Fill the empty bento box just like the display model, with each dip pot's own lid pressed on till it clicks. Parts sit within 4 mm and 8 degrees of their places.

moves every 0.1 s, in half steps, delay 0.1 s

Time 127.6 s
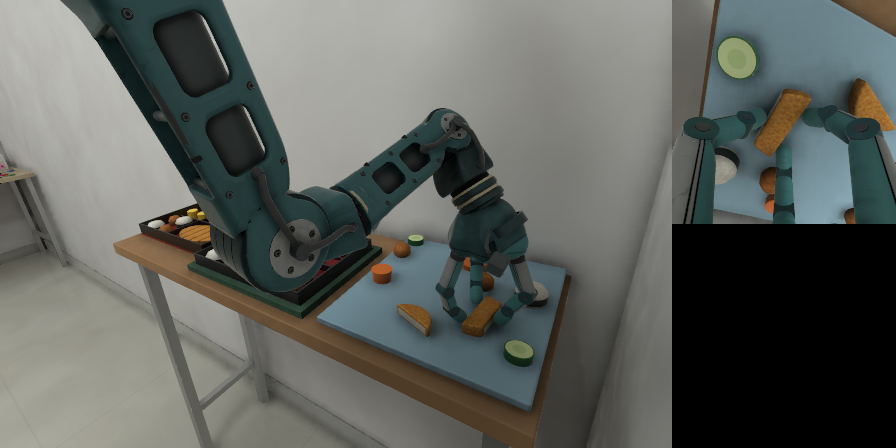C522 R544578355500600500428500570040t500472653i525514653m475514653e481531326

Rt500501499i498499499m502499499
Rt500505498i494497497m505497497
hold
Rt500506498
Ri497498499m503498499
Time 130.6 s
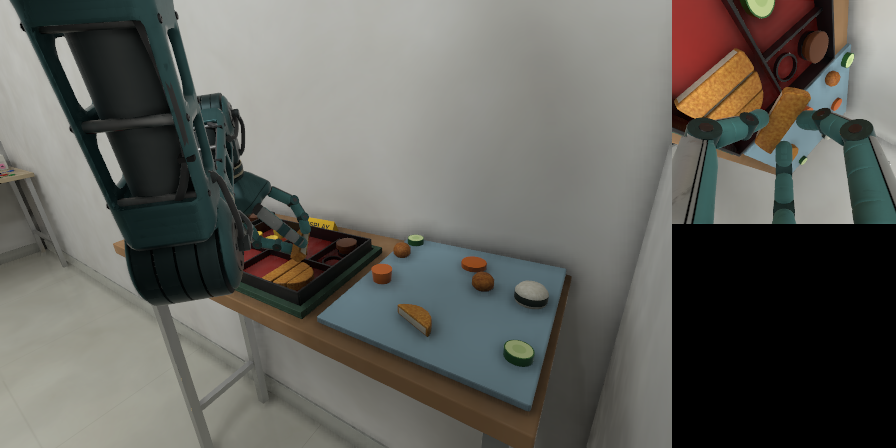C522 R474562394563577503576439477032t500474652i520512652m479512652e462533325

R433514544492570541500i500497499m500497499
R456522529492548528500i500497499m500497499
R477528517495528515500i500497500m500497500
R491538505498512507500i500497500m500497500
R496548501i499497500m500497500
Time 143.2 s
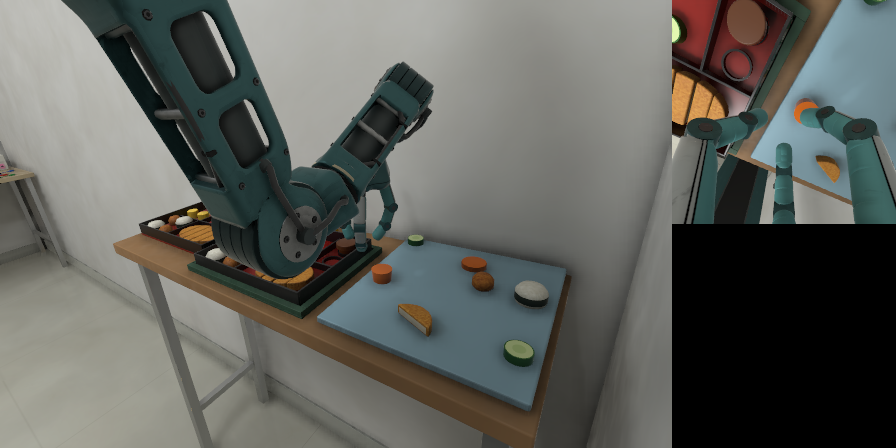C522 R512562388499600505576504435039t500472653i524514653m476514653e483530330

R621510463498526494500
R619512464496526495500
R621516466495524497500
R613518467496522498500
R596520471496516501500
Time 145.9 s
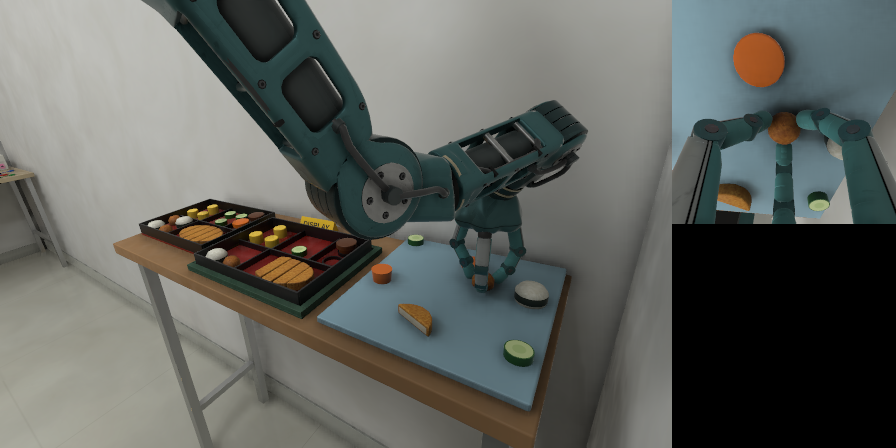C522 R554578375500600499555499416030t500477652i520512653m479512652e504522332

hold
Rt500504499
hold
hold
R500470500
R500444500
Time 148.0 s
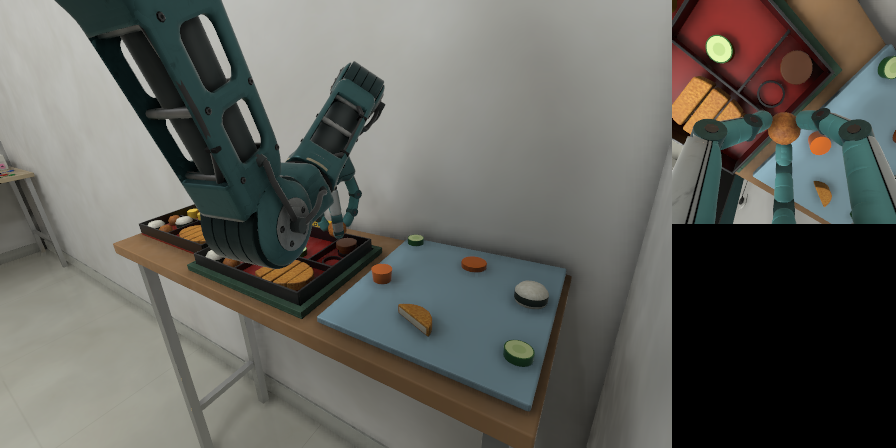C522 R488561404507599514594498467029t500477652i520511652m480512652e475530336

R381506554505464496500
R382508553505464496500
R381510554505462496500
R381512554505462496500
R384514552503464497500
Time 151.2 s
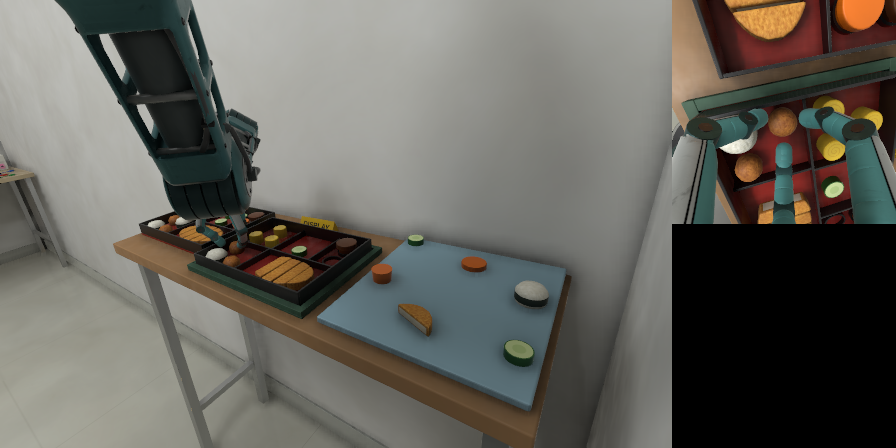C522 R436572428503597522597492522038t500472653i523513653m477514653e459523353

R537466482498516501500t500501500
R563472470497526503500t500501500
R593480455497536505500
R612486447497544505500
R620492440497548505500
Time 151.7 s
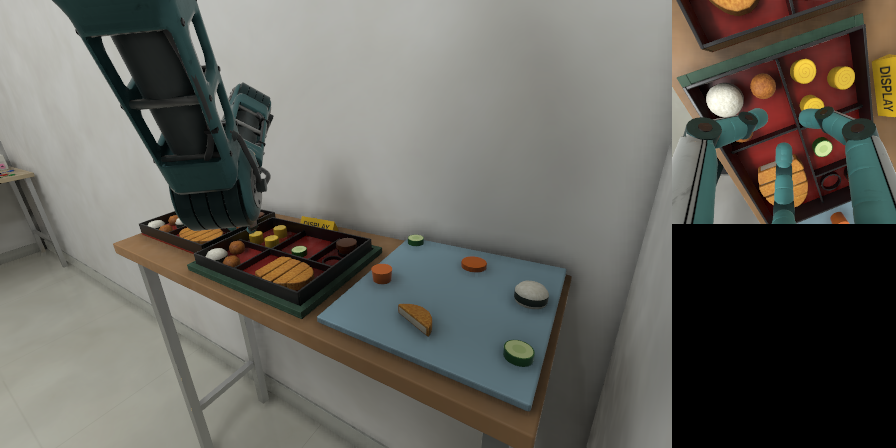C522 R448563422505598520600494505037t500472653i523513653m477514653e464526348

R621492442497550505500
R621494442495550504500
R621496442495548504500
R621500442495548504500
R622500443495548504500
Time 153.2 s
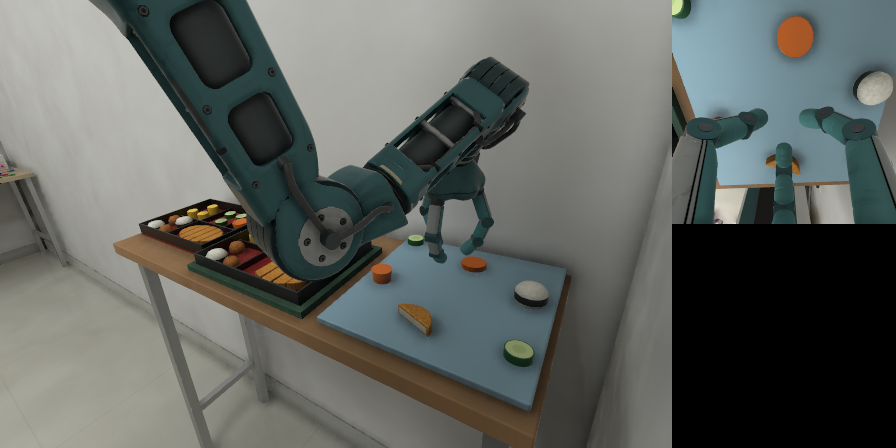C522 R542564375503600503531502405037t500472653i523513653m477514653e491528327

R603518452497540503500
R583520461497532503500
R553522476498520501500
R527520488499510498500
R507514496499504498500
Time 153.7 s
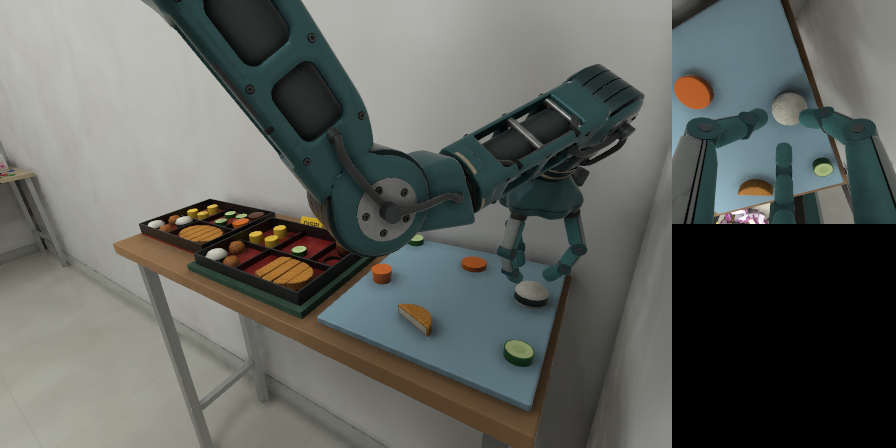C522 R566569364499600500499500400037t500472653i523513653m477514653e504523326

hold
hold
hold
R501506502t500495500i505503500m495503500
R501512502t500494500i506503500m494503500
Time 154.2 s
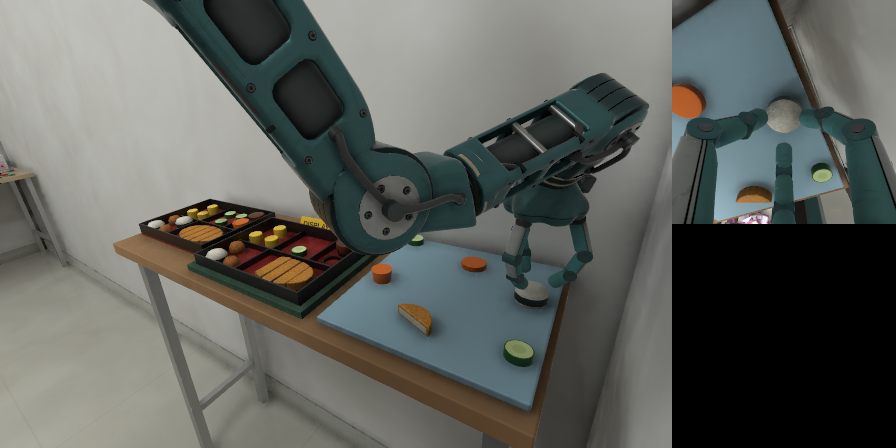C522 R567571363500600500497500400038t500472653i523513653m476514653e505523325

R501520502
R500526500
R500528500
R500522500
R500512500
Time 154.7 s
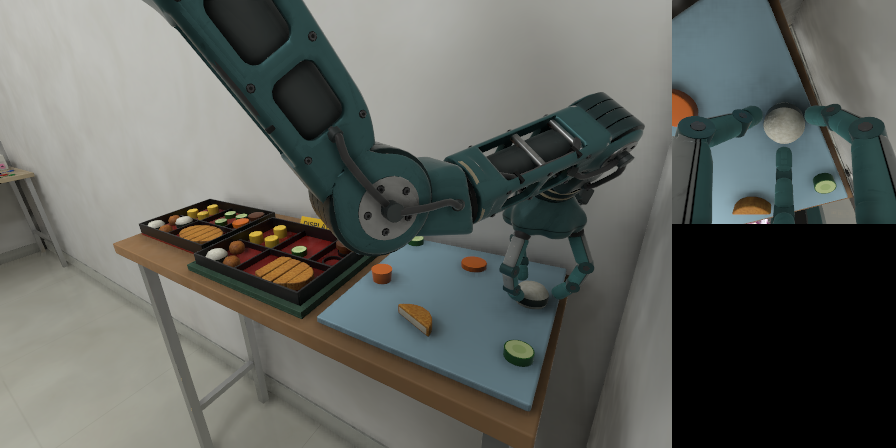C522 R567576364500600500497500400050t500466653i529517653m471517653e504523325

hold
hold
hold
Rt500506500i495497500m505497500
hold
Rt500506500i495497500
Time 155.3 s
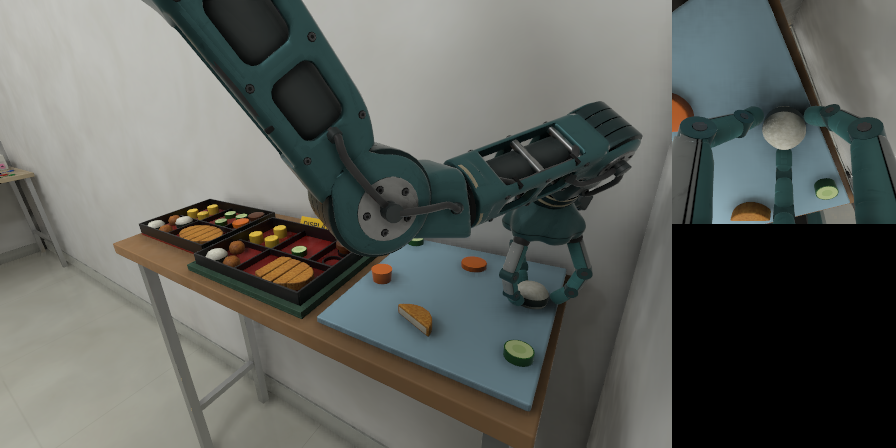C522 R567578364500600500497500400043t500471653i526515653m474515653e504523325

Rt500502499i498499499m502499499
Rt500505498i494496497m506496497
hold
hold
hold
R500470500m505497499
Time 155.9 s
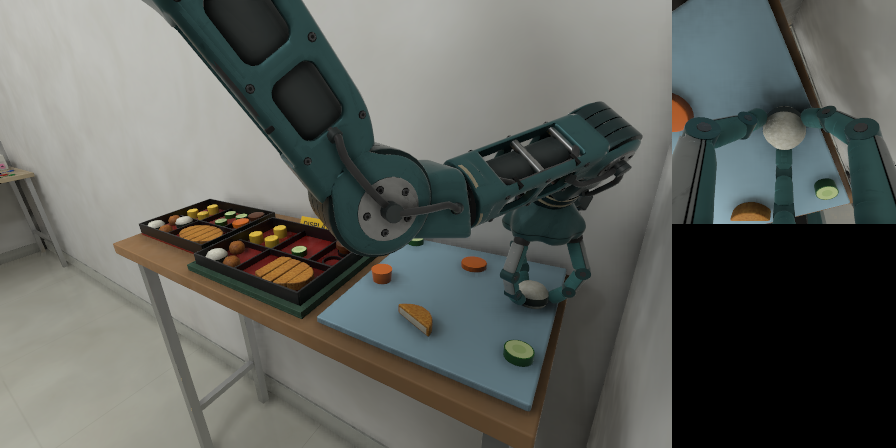C522 R567578364500600500497500400040t500472652i524514652m475514652e504523325

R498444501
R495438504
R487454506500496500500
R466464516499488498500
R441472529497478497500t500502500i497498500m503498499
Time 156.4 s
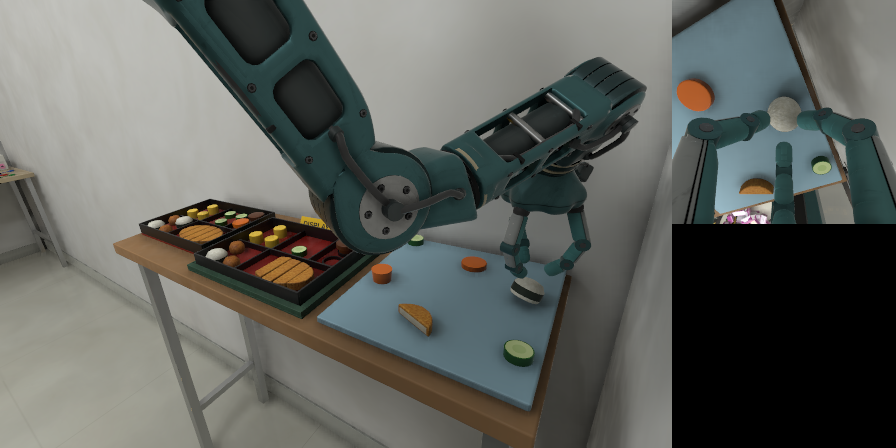C522 R566566364501600500499500400031t500476651i520512651m479512651e504523326

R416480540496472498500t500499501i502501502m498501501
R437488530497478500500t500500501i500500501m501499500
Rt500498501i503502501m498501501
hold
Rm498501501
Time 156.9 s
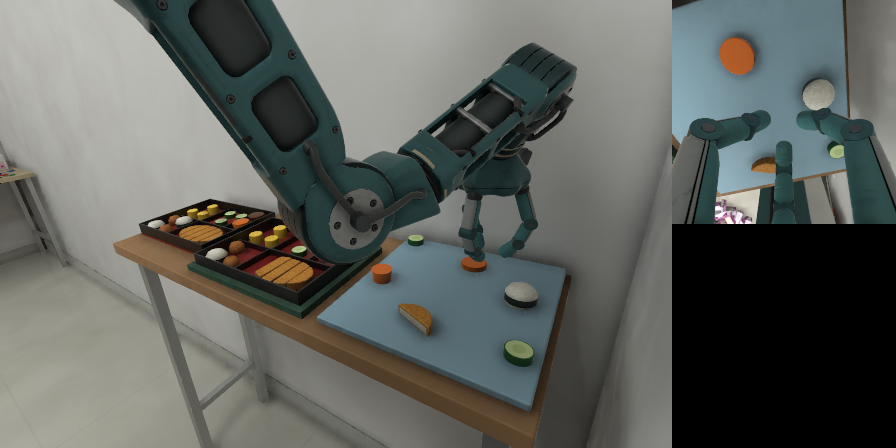C522 R552562371502600498515498401032t500475652i521512652m479512652e497526328

R502500499500500500500t500496500i504502501m496503501
R503498497t500492500i507504500m492504500
R509500492500498500500m493504500
R527508482501494502500
R542520472503490503500i502501500
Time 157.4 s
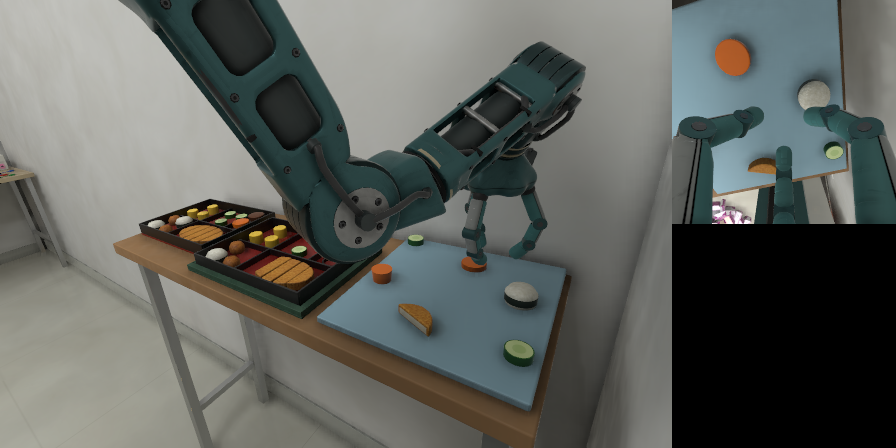C522 R554562369502600498516498401048t500467652i528516652m472516652e498525328

R548530467503490503500
R542534472503492503500
R525530484501494502500
R509524492
hold
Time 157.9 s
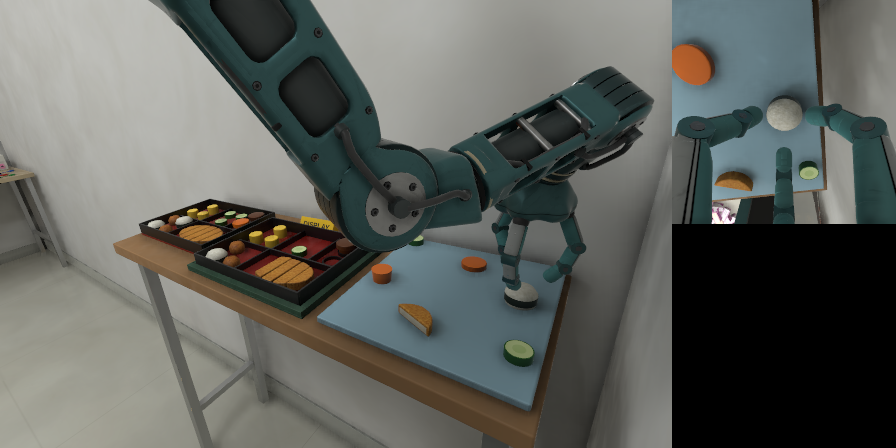C522 R563570363499600500523500403050t500467652i529517652m471517652e505522326

R500504500
hold
hold
R500518500
R500534500
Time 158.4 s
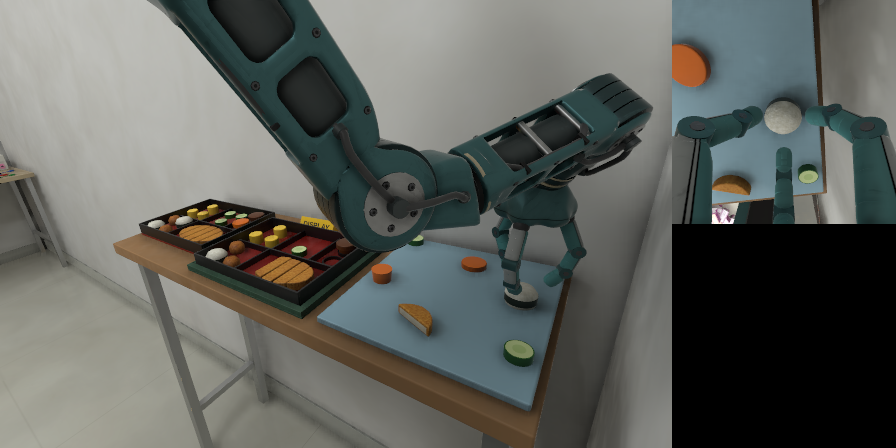C522 R564571363500600500523500403050t500467652i529517652m471517652e505522326

R497536500
R498524501
R500512500
R500504500
hold
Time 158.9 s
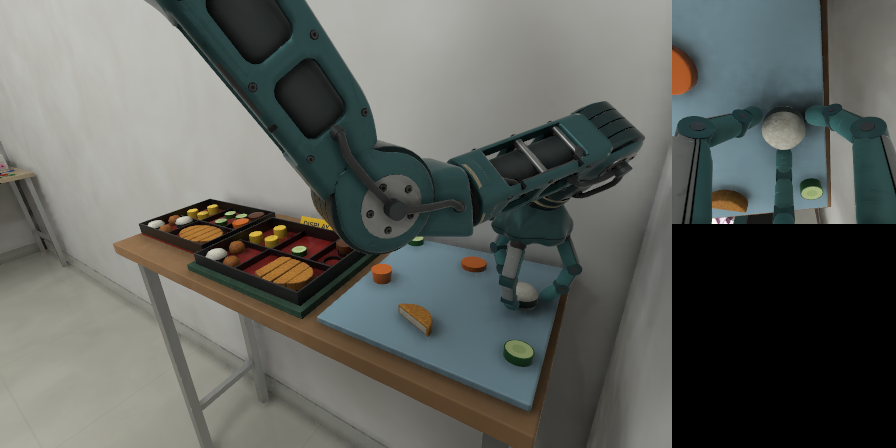C522 R564578363500600500523500403050t500467652i529517652m471517652e505522326

hold
Rt500505500i496498500m504498500
hold
Rt500505500m504498500
Rt500504500i496498500m504498500
Rt500502499i498499499m502499499
Rt500504498i495497498m506497498
hold
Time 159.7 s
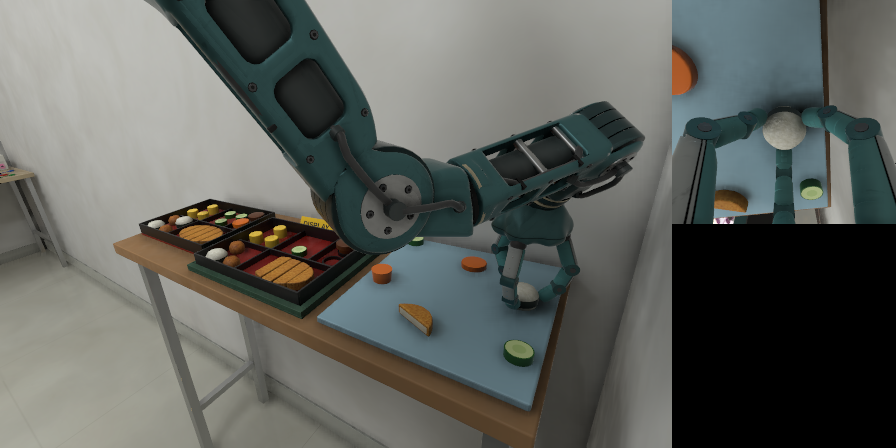C522 R563578363500600500523500403042t500472653i525515652m474515653e505522326

hold
R500470500
R500444500
R497440503502498499500
R485454507500496500500
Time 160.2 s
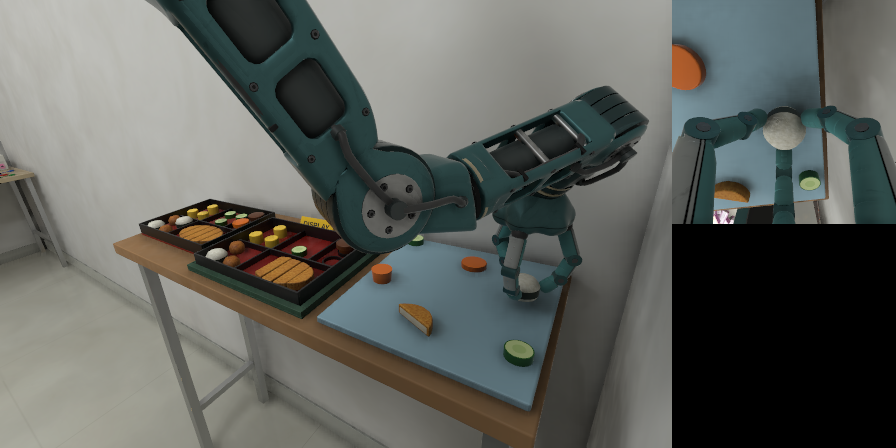C522 R564572363500600500523500403041t500472652i525514652m474515652e505522326

R463464518499490498500
R437470530496482498500
R407478545495472497500
R388482556496468495500
R377488560496464495500
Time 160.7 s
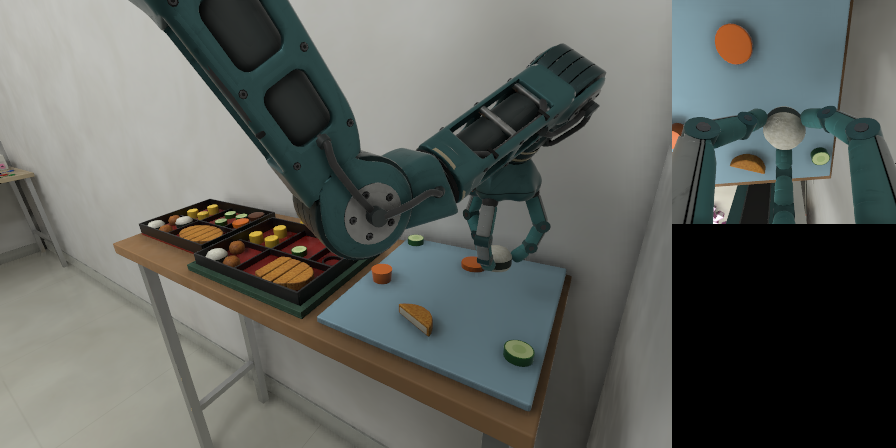C522 R548562371503600498538497407040t500472652i524514652m475515652e495526329

R377490560495464497500
R379492558495464497500
R380494560496464495500
R377498560496464495500
R377500560495464497500
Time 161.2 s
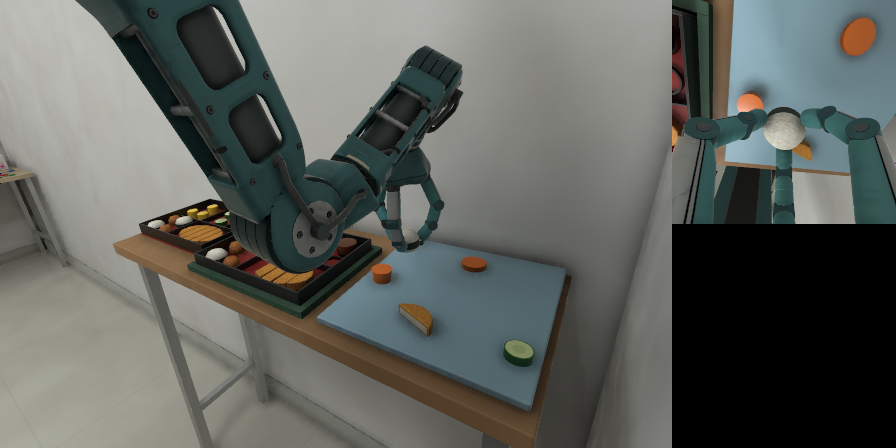C522 R520560384509600495562491422040t500472652i524514652m475515652e484529331

R377500560495464497500
R379500561497464497500
R379504561497464497500
R380506560496466495500
R379508558495466497500
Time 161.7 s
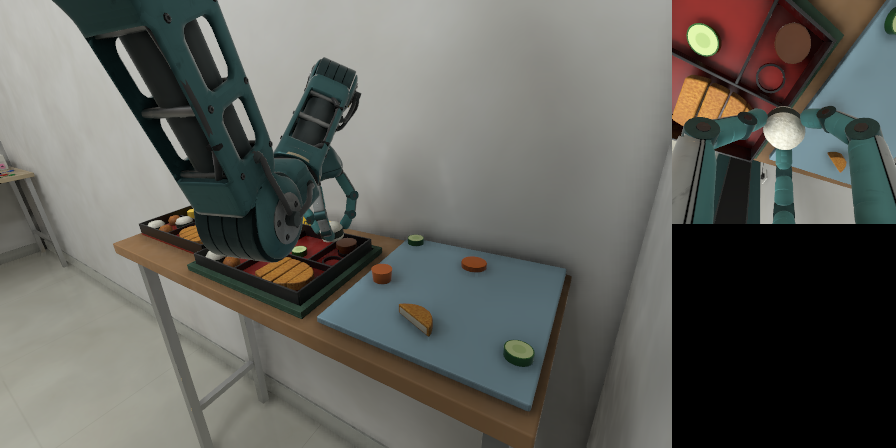C522 R489560400515599495583485447040t500472652i524514652m475515652e474529338

R379508558496464498500
R379510558497464497500
R382514559497464497500
R398518550497470497500
R420520539497476497500
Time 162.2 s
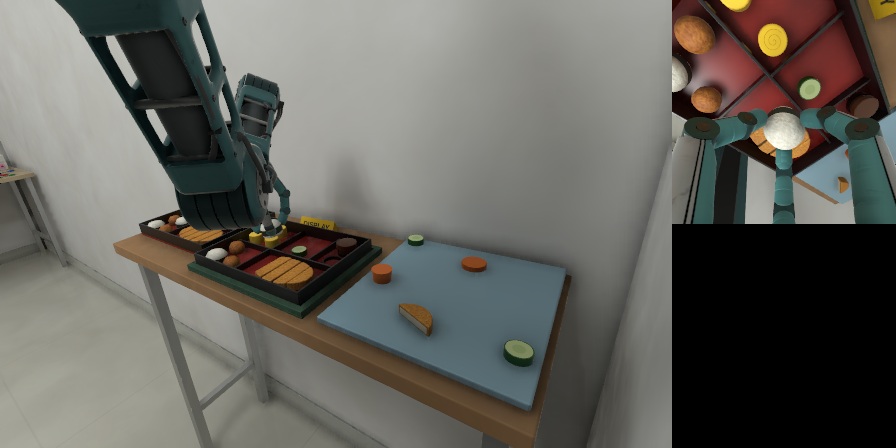C522 R458563415521598496595479476040t500472652i524514652m475515652e464525351

R450524524499486498500
R475528514500492500500
R494540505
R500546500i497498499m505496498
R502542499
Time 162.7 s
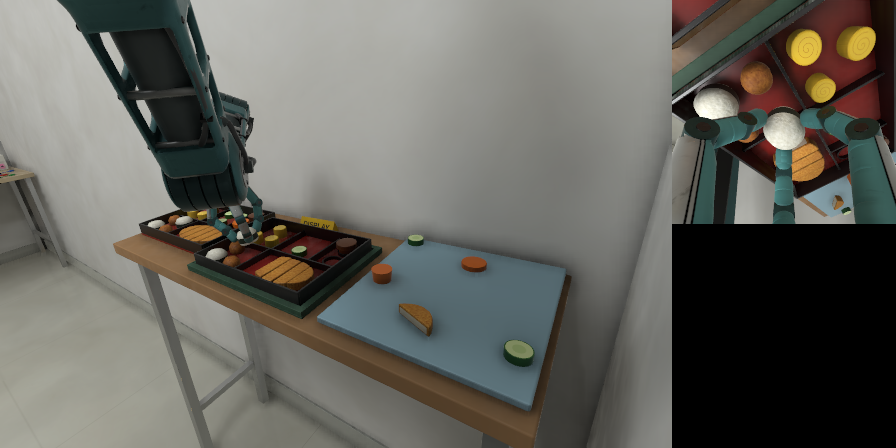C522 R445570421523597497597477488040t500472652i524514652m475515652e458521356

R500528500m504496498
R500514500m504496498
Rm504496498
Rm504496498
Ri498498499m504496498
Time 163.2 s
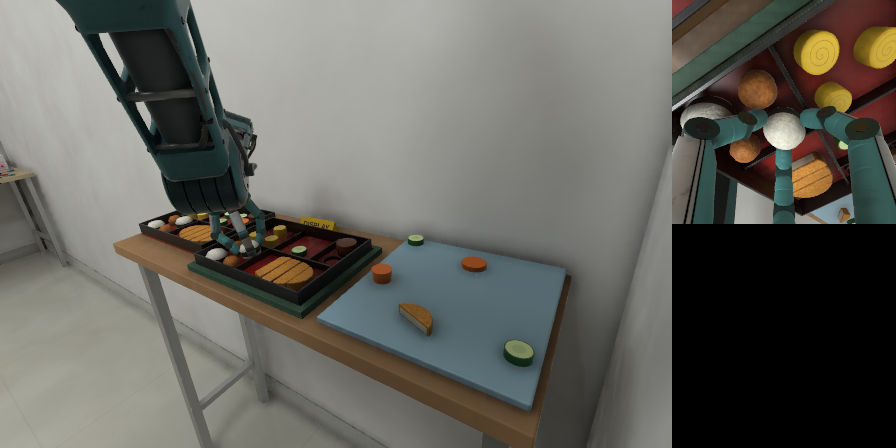C522 R445577421523597497597477488039t500472652i524514652m475514652e458522355

Rt500503500i498499500m503497499
Rt500501500i499500500m501499500
Rt500499500i501500500m499500500
R500500500m499501500
Rt500498500i502501500m498501500
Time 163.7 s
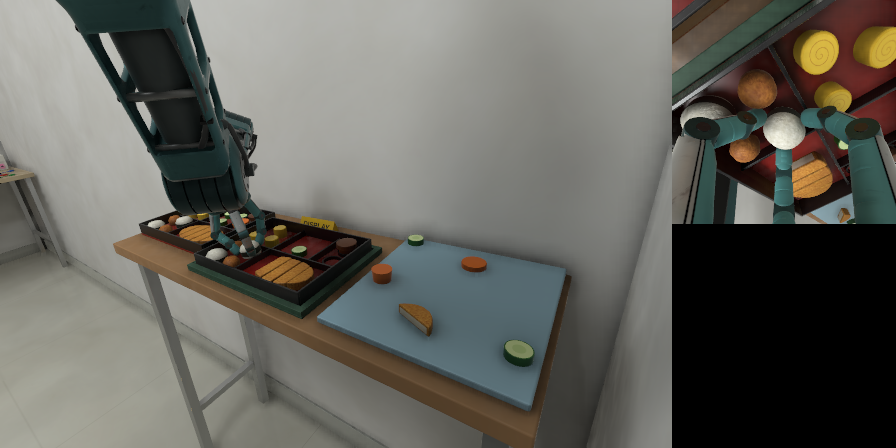C522 R445577421523597497597477488042t500471652i525514652m474515652e458522355

Rt500497500i502501500m498501500
Ri502501500m498501500
Rt500497500i503501500
Rm499501500
hold
R500496500i501501500
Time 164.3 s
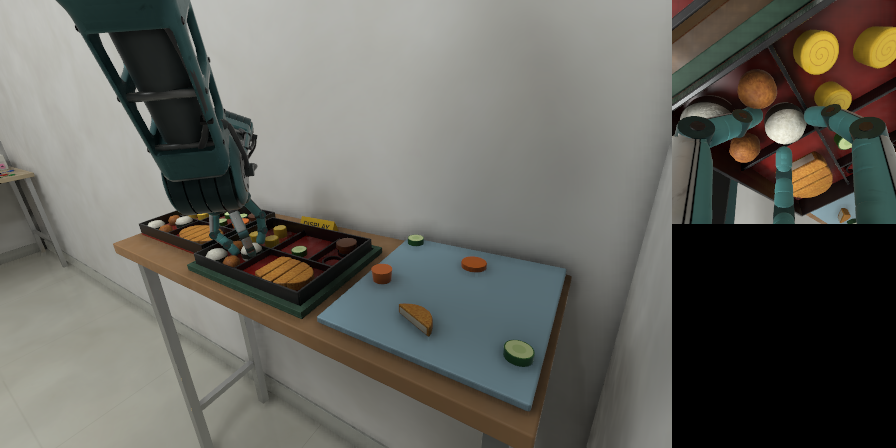C522 R445577421523597497597477488049t500467652i528516652m472516652e458522355

R500470500
R500446500m499500500
R504442499503496500500
R512454498507490496500
R530468495518476487500
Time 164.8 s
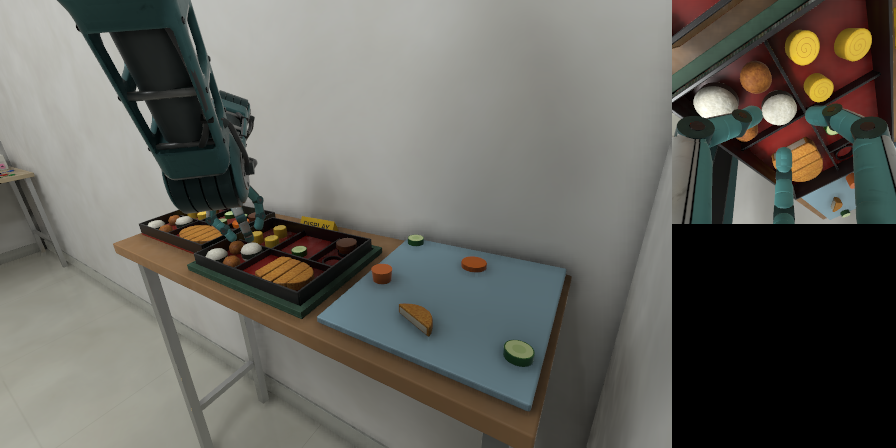C522 R446567421523597500597477490051t500466652i529517652m471517652e458521356

R550476494530458477500
R572484489538438465500
R587490489542424457500
R593496489537416450500
R593498492530414446500
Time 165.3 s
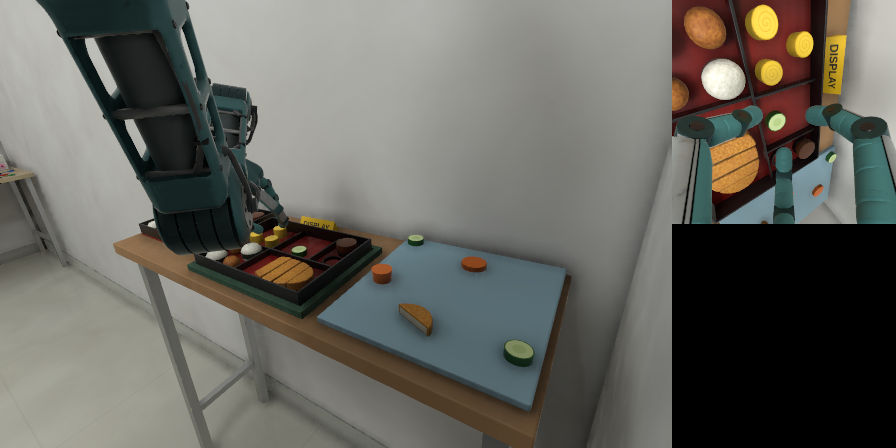C522 R463562420537583543583450524051t500466652i529517652m471517652e461529341

R593500495522412442500
R593502495513410441500
R593504495503410442500
R593504495495412441500
R592504498485412442500
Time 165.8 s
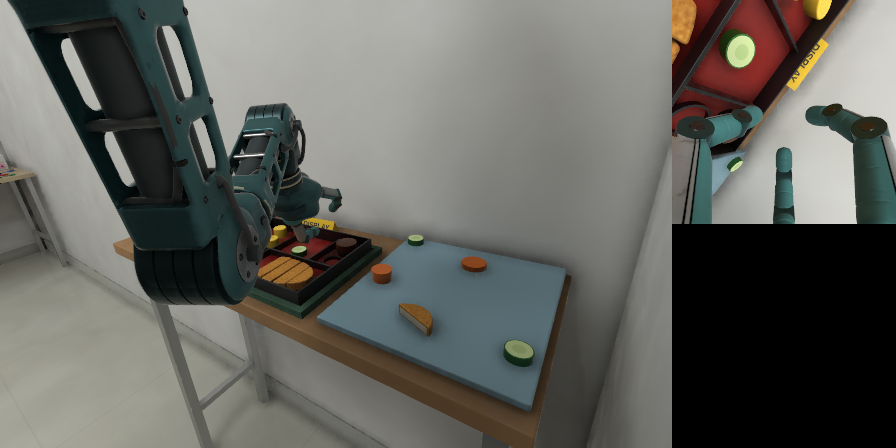C522 R487562419521559578514419557051t500466652i529517652m471517652e466533323

R592504500476412441500
R591504502468414443500
R589506503461416444500
R588506504453418448500
R586506503446422452500
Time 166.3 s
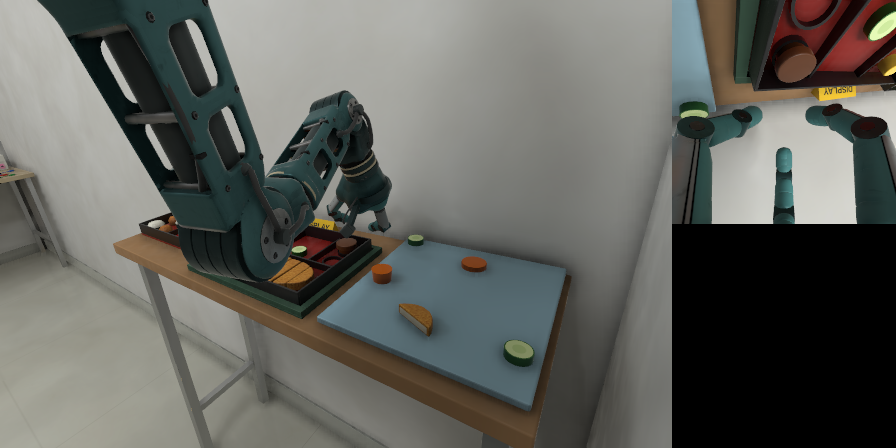C522 R512564418494578563427454550051t500466652i529517652m471517652e475530334

R585508504440424457500
R580512505437428459500
R569514504440440467500
R552516503450454475500
R531518503466470484500
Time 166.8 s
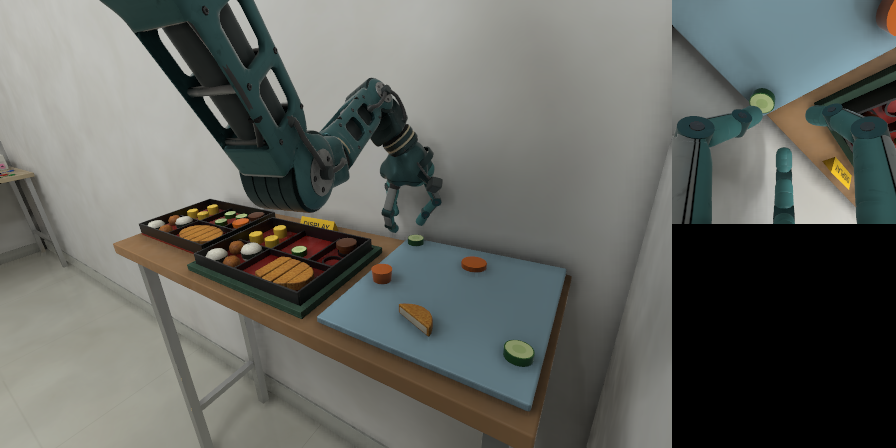C522 R530567418498599516401496514051t500466652i529517652m471517652e484522351

R517518501482484491500
R506512500
hold
hold
R498500501500500500500
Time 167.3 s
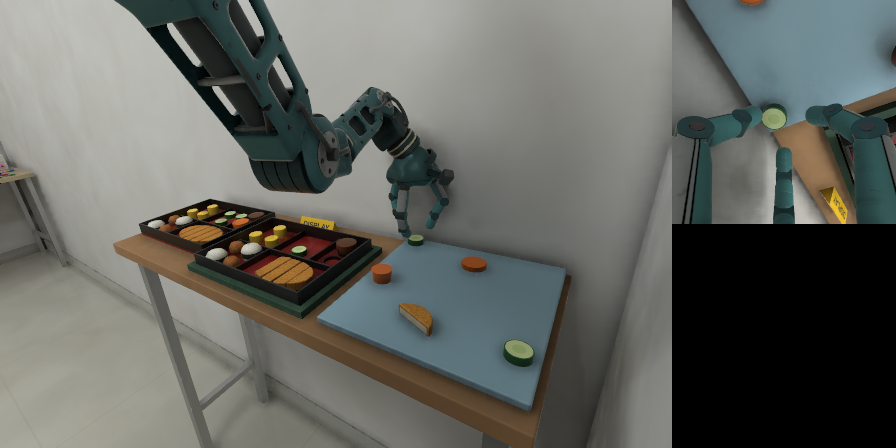C522 R533570418502600504400502503051t500466652i529517652m471517652e486518356

hold
R500500500
R500504500
R499524498
R499544498
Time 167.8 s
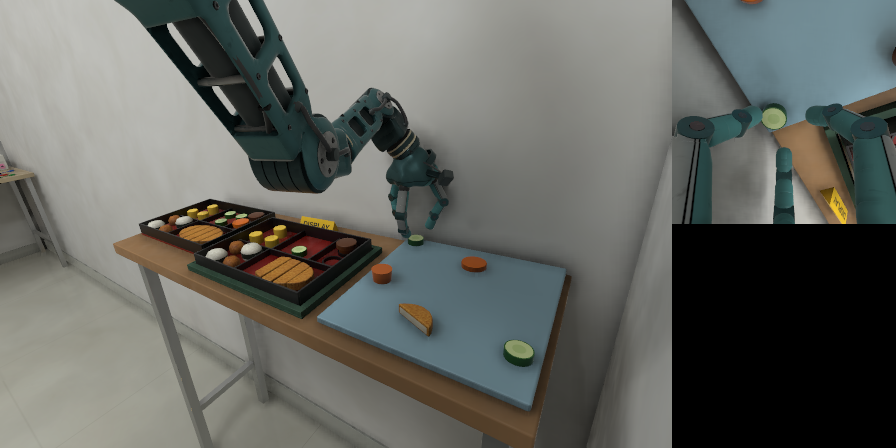C522 R533571418502600504400502503051t500466652i529517652m471517652e486518357

R500544500
R501532502
hold
R500504500
hold
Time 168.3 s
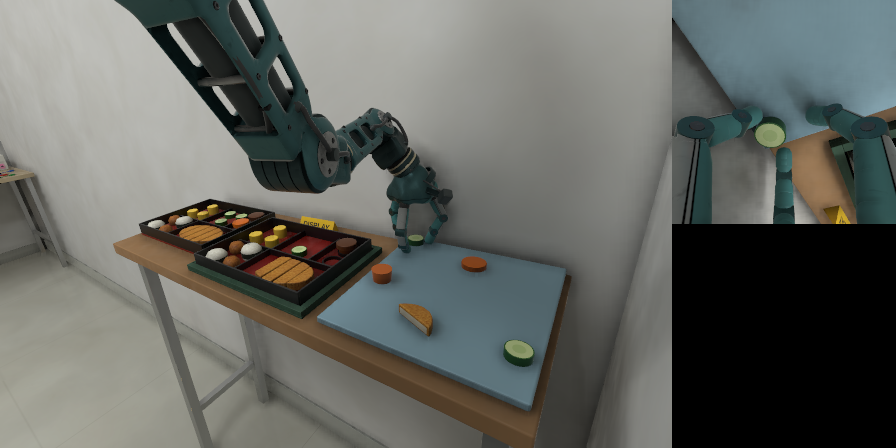C522 R533579418502600504400502503051t500466652i529517652m471517652e486518357

hold
Rt500506500i496498500m504497500
Rt500511500i491495500m509495500
Rt500512500i491495500m510494500
Rt500505500i492495500m506497500
Rt500502498i499500499m503498498
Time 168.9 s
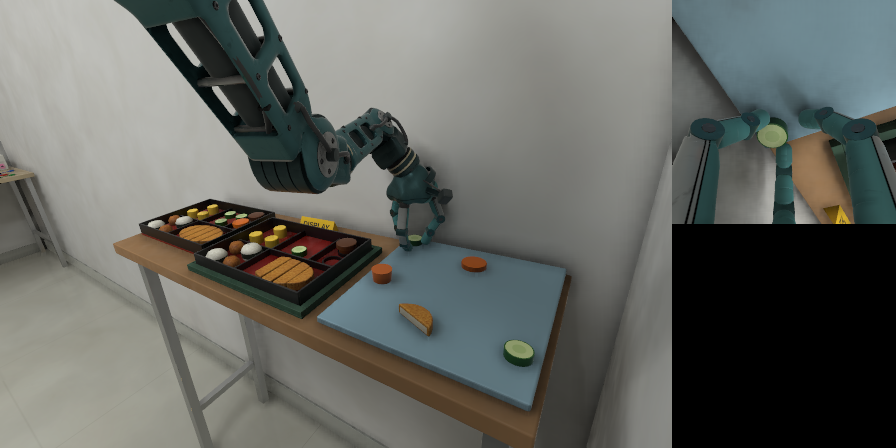C522 R533579418502600504400502503035t500475653i521512652m476514653e486518356

R499502498m504498497
Ri502501499
Rm503498499
Rt500503499
hold
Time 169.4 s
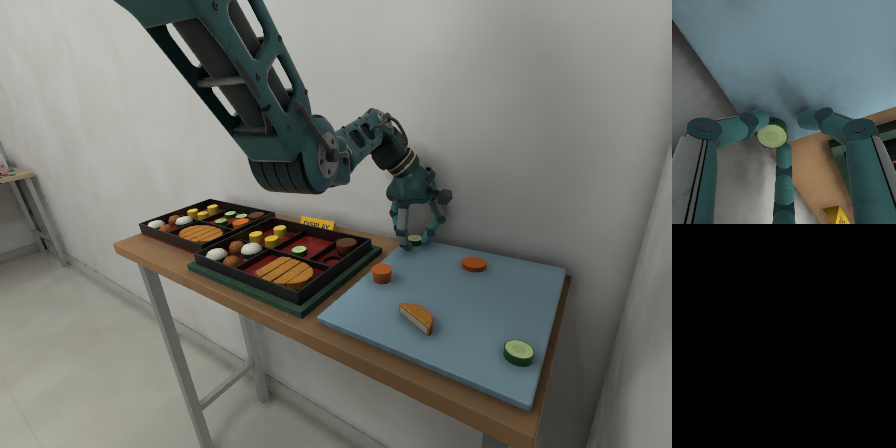C522 R533579418502600504400502503035t500474652i521512651m476514652e486518356

hold
hold
hold
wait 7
R500470500
R500444500
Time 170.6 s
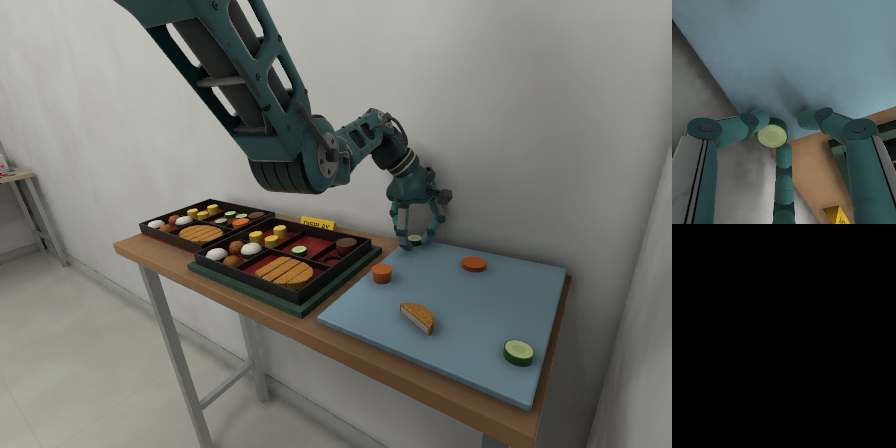C522 R533579417502600504400502503035t500474652i521512651m476514652e486518356

R494440500499500498500
R483454499497498497500
R457466505499496493500
R427474513498492488500
R393484520496490483500
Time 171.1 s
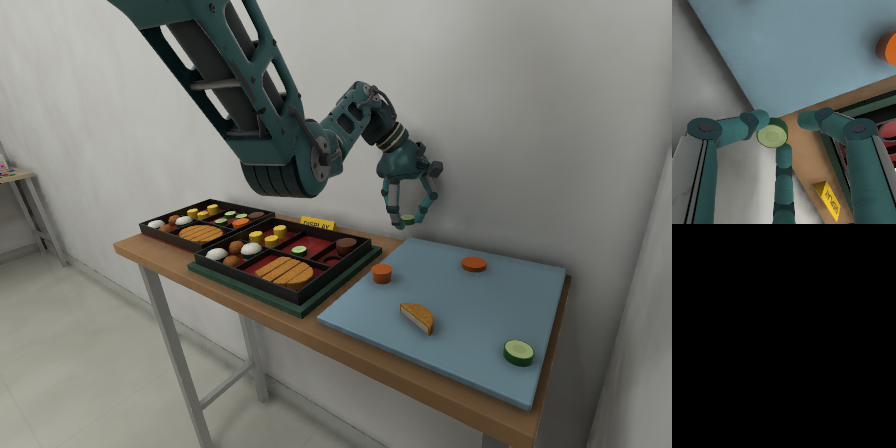C522 R527566418506600504400506501035t500474652i521512651m476514652e483519356

R372490522495488478500
R363500524496486477500
R365508523495486478500
R385512522494488481500
R409516517496490485500
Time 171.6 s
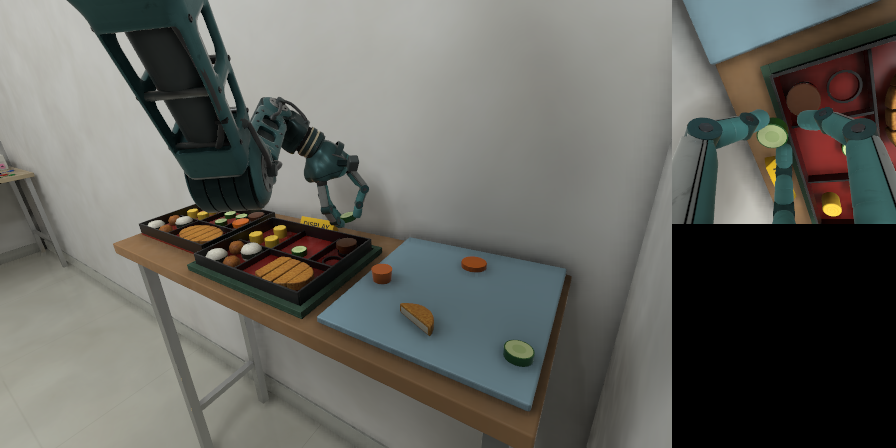C522 R495565424525597501404525489035t500474652i521512651m476514652e466522355

R444524511498494491500
R473532505
R491542502
R497550500
R500544500
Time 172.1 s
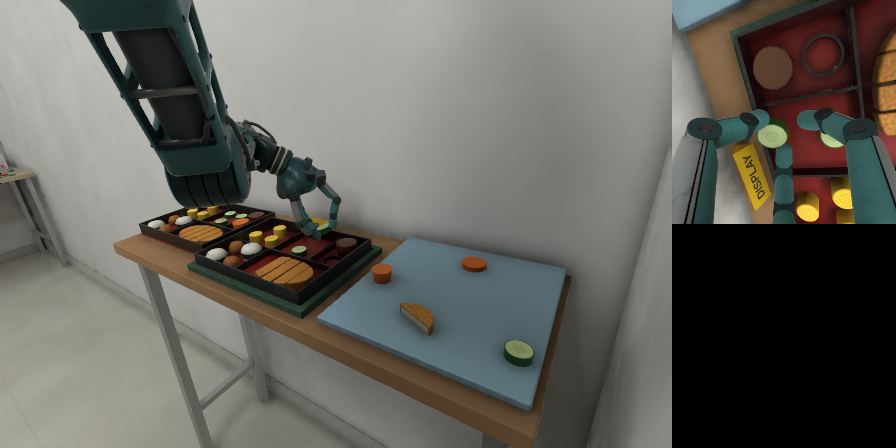C522 R485573426531595501406530486035t500474652i521512651m476514652e459521357

R500530500
R501514502
hold
R500502500
hold
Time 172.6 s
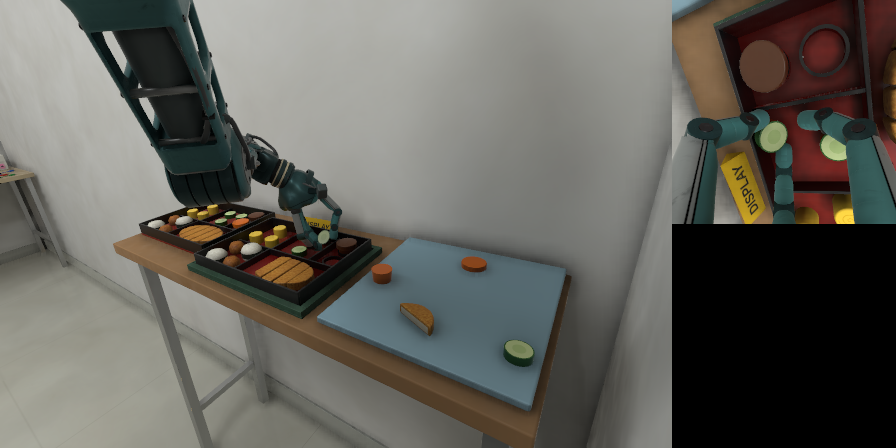C522 R485578426530595501406530486035t500474652i521512651m476514652e459520358

Rt500501500m502498499
Rm501499500
Rt500499500m499500500
Rt500499500i501501500m498501500
Rt500499500i502501500
hold
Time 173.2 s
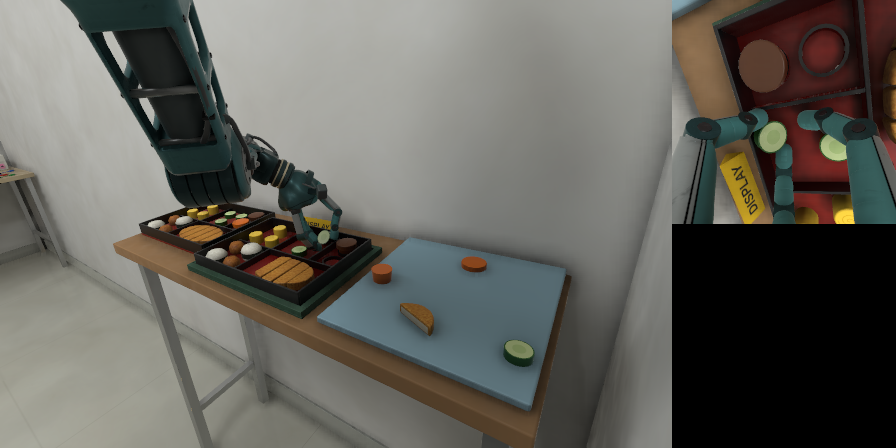C522 R485579426530595501406530486037t500472652i522513651m475514652e459520358

R500496500
R500470500m499501500
R500446500
R505442496
R510454487t500499499
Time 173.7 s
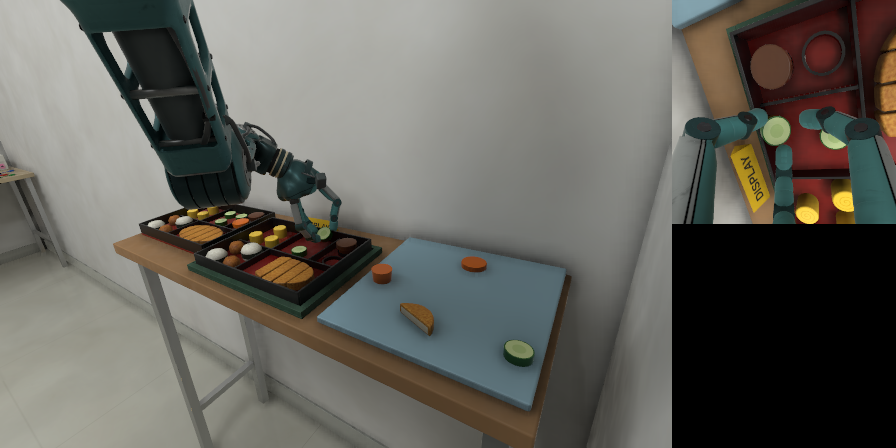C522 R485572426530595501406530486040t500472652i523513651m474515652e459521357

R524464469500504503500t500498500i502501501
R538470446501506504500
R557478422501508507500i502501501
R569484405499510508500
R575488397501512510500
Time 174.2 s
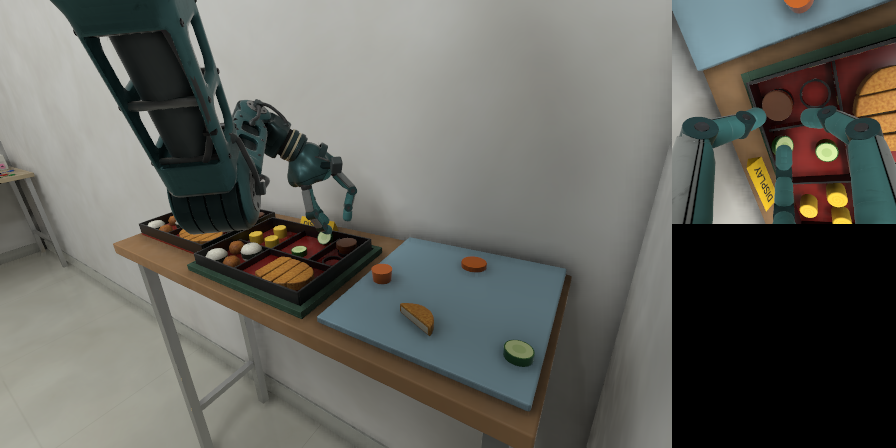C522 R496563410525597500404525491042t500470652i525514652m474515652e464527344

R575492397501512510500i501501500
R576496398501512510500
R576496398501512507500
R575498397501512507500
R575502397501512510500
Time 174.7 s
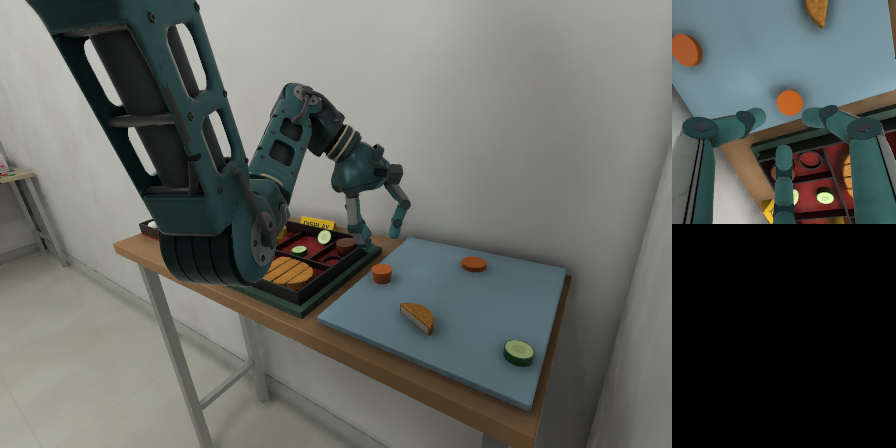C522 R513562386517598500402517501043t500470652i526515652m474515652e469532329

R575504397501512510500
R575506397499512508500
R575508397499512508500
R575510397501512510500
R576514398502512509500
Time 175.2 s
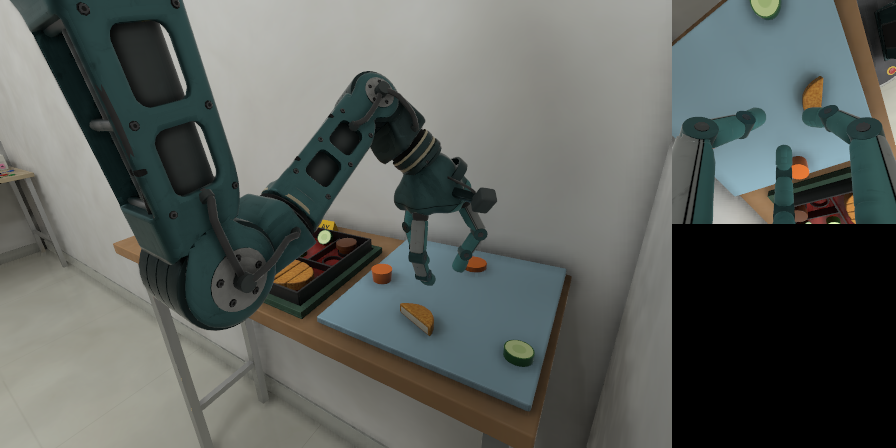C522 R533563359507600499401507511043t500470652i526515652m474515652e469533318

R573516401501512507500
R564520414500510506500
R551522433500508506500
R532524457500506503500
R517522477
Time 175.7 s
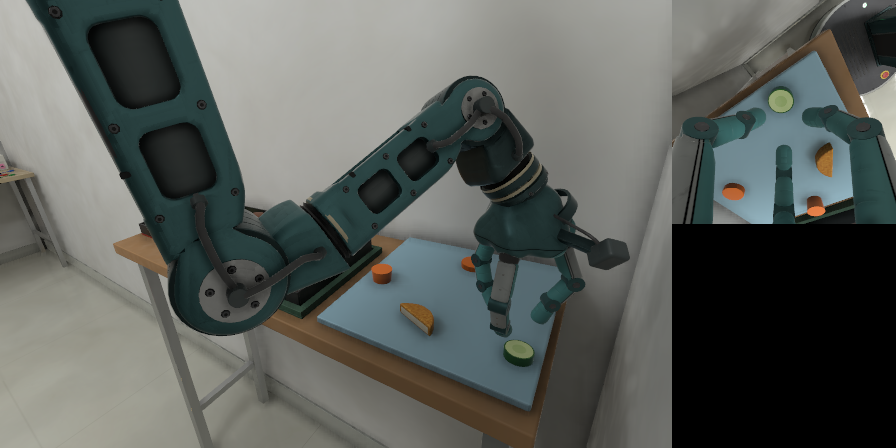C522 R548568338500600501402500520043t500470652i526515652m474515652e473533316

R505514493
R500504497
hold
R500500500
R500504500
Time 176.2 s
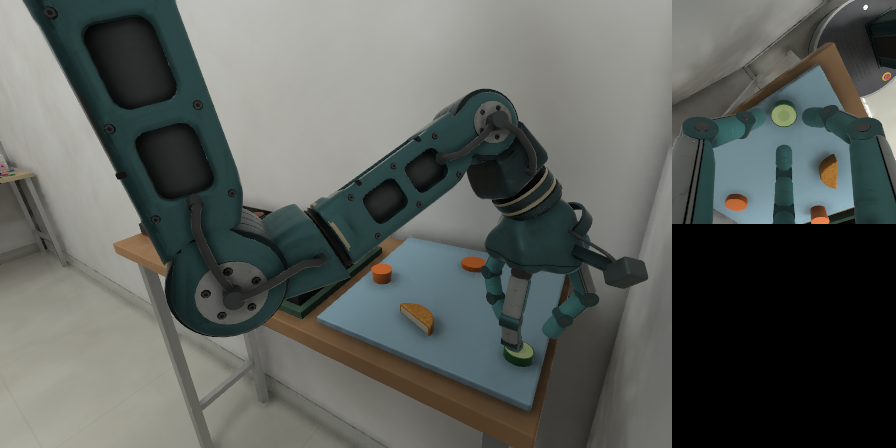C522 R549571336501600500402500520043t500470652i526515652m474515652e473533316

R500522500498500501500
R500540500
R498540501
R498530501
hold
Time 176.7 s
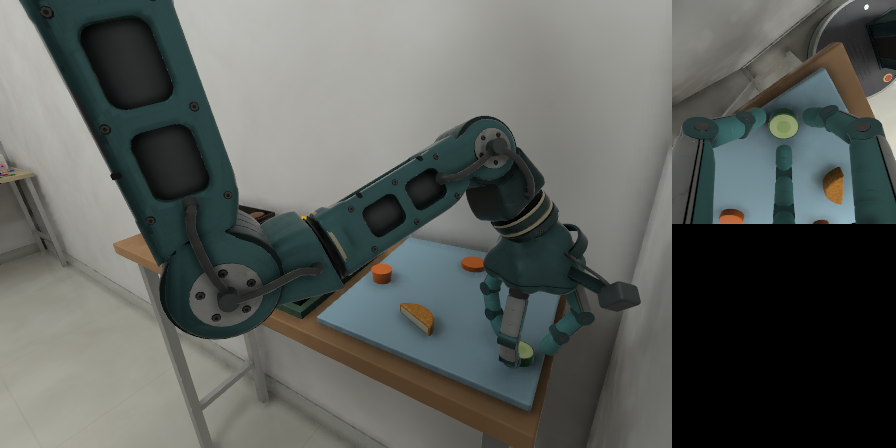C522 R549578336500600500402500520043t500470652i526515652m474515652e472533315

R500506500
R500500500
hold
Rt500502500i498499500m501499500
Rt500508500i494496500m506496500
Rt500501500i499499500m501500500
